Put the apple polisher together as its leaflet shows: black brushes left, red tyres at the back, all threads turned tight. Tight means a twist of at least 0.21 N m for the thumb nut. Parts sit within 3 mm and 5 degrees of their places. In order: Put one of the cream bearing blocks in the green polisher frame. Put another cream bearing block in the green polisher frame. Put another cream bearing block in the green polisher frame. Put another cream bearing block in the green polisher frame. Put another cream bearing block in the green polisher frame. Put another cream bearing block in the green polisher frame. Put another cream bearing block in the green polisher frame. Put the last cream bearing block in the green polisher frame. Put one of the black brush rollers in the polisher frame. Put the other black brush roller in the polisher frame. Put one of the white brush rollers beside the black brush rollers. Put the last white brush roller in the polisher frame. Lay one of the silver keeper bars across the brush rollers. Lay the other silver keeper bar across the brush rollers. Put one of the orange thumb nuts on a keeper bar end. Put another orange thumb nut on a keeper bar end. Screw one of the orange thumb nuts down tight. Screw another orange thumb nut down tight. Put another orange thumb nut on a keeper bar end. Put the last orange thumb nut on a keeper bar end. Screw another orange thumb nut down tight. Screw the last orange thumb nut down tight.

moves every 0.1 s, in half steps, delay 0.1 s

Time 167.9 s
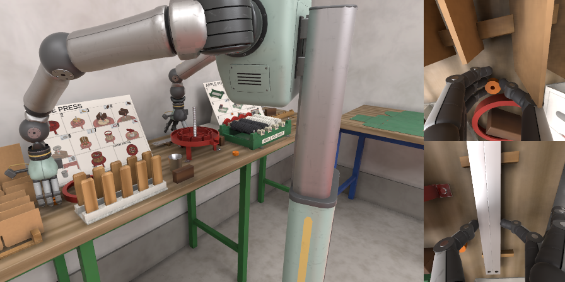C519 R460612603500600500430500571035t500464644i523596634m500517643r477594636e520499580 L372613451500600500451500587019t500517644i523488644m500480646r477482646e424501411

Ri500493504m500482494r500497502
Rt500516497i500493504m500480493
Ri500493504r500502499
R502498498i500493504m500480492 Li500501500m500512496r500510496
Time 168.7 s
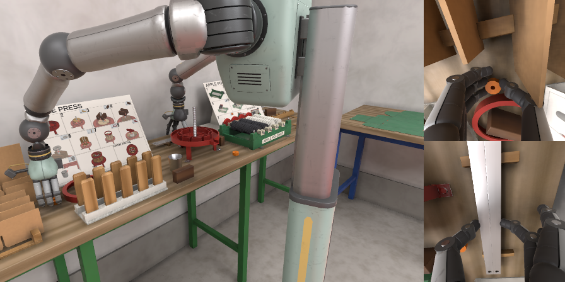C519 R461612603500600500430500571034t500465645i523580644m500517645r477589640e520498580 L372613451500600500451500587019t500517644i523489644m500481646r477483646e424501411

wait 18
Rm500479491
hold
Lt500489496
hold
hold
hold
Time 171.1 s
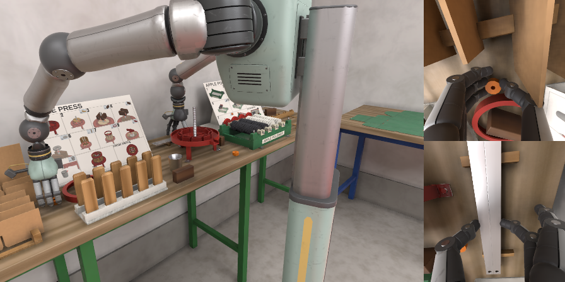C519 R461612603500600500430500571034t500465645i523578645m500517645r477589640e520498580 L372613451500600500451500587019t500518644i523489644m500481646r477483646e424501411

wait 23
R504498496t500514497m500481492 Lt500490497
R505498494t500506499m500491497
R507496493t500499500m500499500
R507496491m500501500 Lt500488496r500510497
R507496493t500499500
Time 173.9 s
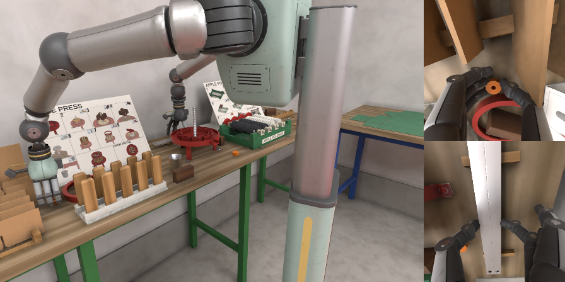C519 R461611603500600500430500571037t500464645i523578645m500518645r477589640e521498580 L372613451500600500451500587019t500518645i523489644m500482646r477483645e424501411

R505492494t500499500
R505486494i500502499m500501500r500501499
R505482494t500502500i500525484m500503501r500514489
R505478494498504498500t500506500 Lt500490497i500499501m500509497r500508497
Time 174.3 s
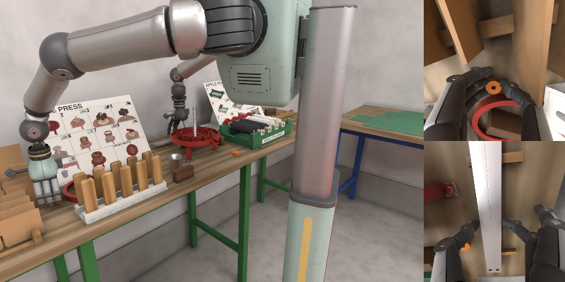C519 R462610602500600500430500571039t500463645i523578645m500520645r477589640e522497581 L372613451500600500451500587019t500518645i523489644m500482646r477484645e424501411

R507478493495506493500t500509500 Lt500492498i500498501m500508498r500507498
R507486491493506491500t500511500
R507494489491506491500t500502500i500502499m500496500 Lt500491497
R507502491493506493500t500505498i500498502m500488497r500498501
